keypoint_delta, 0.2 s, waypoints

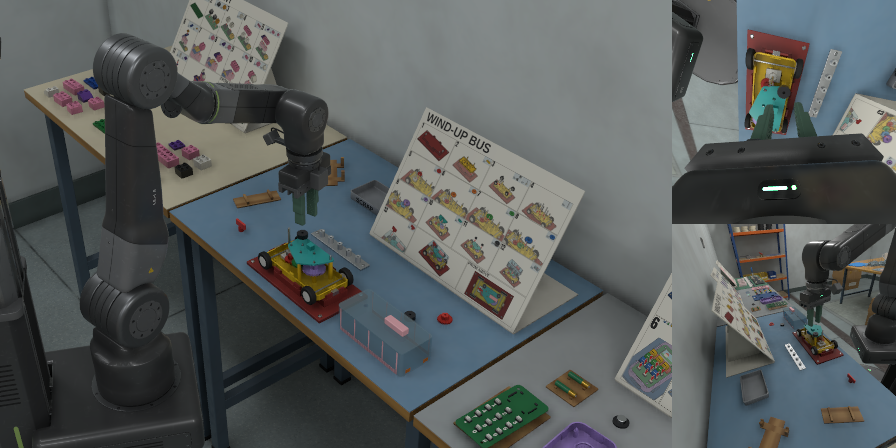R -56 1041 1547, 1 100 0, 57 0 82, 29. Base. Camera 1980, 0 57 82, 100 0 0

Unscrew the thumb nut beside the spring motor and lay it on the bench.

R493525507494500502501500497 B500500500
